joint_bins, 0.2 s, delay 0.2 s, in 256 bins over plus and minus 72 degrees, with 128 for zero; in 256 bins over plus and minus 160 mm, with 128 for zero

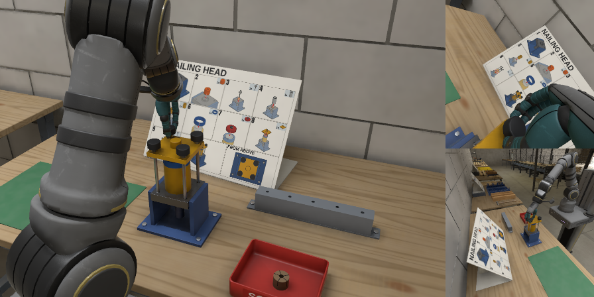R joints 20 19 42 105 -29 27 22, 524 148 221, -2 -1 -100, 96 27 -2, 20, tips 11 23 104, 20 56 105, 5 56 104. Torso joints 569. Base. Camera -178 -264 605, 82 33 -47, 38 -92 0

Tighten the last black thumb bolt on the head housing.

113 140 122 111 126 162 165 18 128 128 128 128 128 128 128 128 128 128 128 128 128
